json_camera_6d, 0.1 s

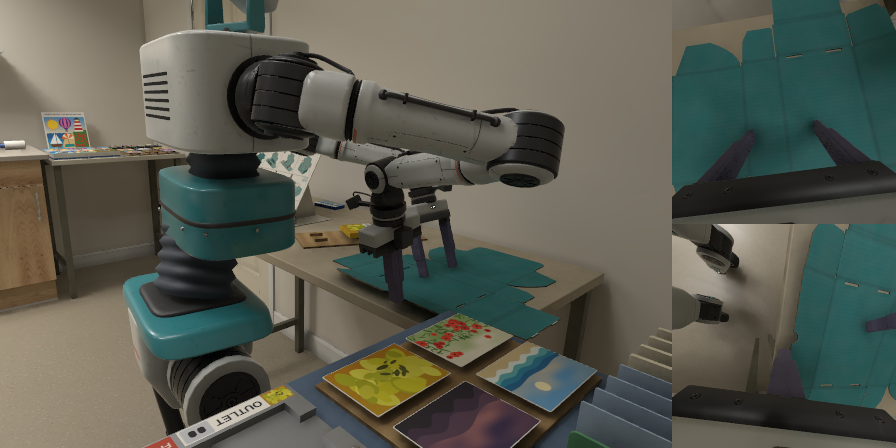R 124 147 952, 13 92 37, 75 -33 57, 0. L 258 109 1163, 21 98 -1, -75 15 -64, 108. Base. Camera 415, 2 -97 -26
{"right": {"position": [0.124, 0.147, 0.952], "rotation": [-0.647, -0.205, 0.734, 0.752, -0.334, 0.569], "gripper": 0.000}, "left": {"position": [0.258, 0.109, 1.163], "rotation": [0.627, -0.145, -0.765, -0.750, 0.151, -0.644], "gripper": 0.108}, "base": [0.000, 0.000, 0.000]}

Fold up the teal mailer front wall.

{"right": {"position": [0.133, 0.130, 0.957], "rotation": [-0.647, -0.209, 0.734, 0.741, -0.400, 0.539], "gripper": 0.000}, "left": {"position": [0.256, 0.120, 1.166], "rotation": [0.627, -0.137, -0.767, -0.751, 0.152, -0.642], "gripper": 0.108}, "base": [0.000, 0.000, 0.000]}
